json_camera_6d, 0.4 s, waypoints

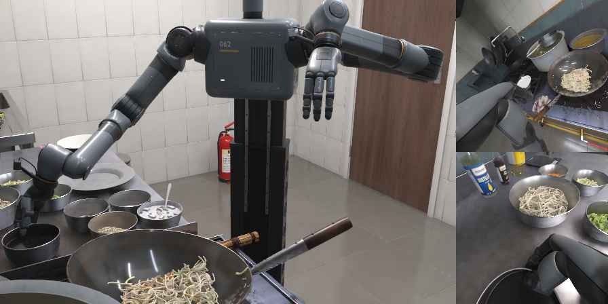R -559 218 1239, -7 93 -37, -61 25 75, 5, tips 17 33 123, 24 53 124, 6 56 124, -14 60 122. L 197 -101 1043, 1 95 32, 26 -31 92, 96, tips 17 13 122, 29 -106 123, 6 -107 125, -18 -107 121. Camera 636, -1 -95 -32
{"right": {"position": [-0.559, 0.218, 1.239], "rotation": [-0.789, -0.272, -0.551, -0.612, 0.252, 0.750], "gripper": 0.005, "thumb": [0.017, 0.033, 0.123], "index": [0.024, 0.053, 0.124], "middle": [0.006, 0.056, 0.124], "ring": [-0.014, 0.060, 0.122]}, "left": {"position": [0.197, -0.101, 1.043], "rotation": [-0.966, -0.078, 0.246, 0.258, -0.310, 0.915], "gripper": 0.096, "thumb": [0.017, 0.013, 0.122], "index": [0.029, -0.106, 0.123], "middle": [0.006, -0.107, 0.125], "ring": [-0.018, -0.107, 0.121]}}

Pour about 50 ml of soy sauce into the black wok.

{"right": {"position": [-0.561, 0.220, 1.241], "rotation": [-0.790, -0.270, -0.550, -0.610, 0.253, 0.751], "gripper": 0.024, "thumb": [0.017, 0.026, 0.124], "index": [0.026, 0.067, 0.125], "middle": [0.006, 0.067, 0.125], "ring": [-0.015, 0.067, 0.121]}, "left": {"position": [0.195, -0.102, 1.043], "rotation": [-0.966, -0.077, 0.247, 0.258, -0.310, 0.915], "gripper": 0.096, "thumb": [0.017, 0.013, 0.122], "index": [0.029, -0.106, 0.123], "middle": [0.006, -0.107, 0.125], "ring": [-0.018, -0.107, 0.121]}}
